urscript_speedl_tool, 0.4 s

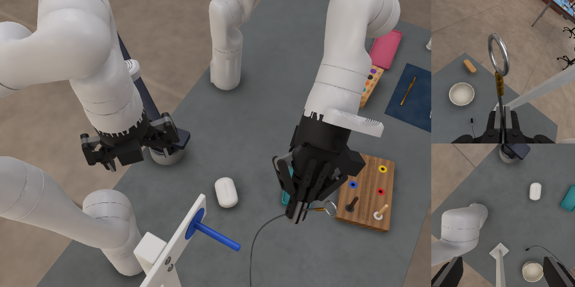R -133 599 348, 4 100 7, 96 -6 27, 85. L 124 593 254, -28 64 -72, -91 -41 -1, 2. Camera 1069, 0 85 53, 100 1 0

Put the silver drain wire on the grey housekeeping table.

speedl(in_tool([0.000, 0.000, 0.000, 0.00, 0.00, 0.00]), a=5) # right
rq_move(0) # right
speedl(in_tool([-0.111, -0.073, -0.022, 0.01, -0.13, -0.67]), a=5) # left
rq_move(255) # left
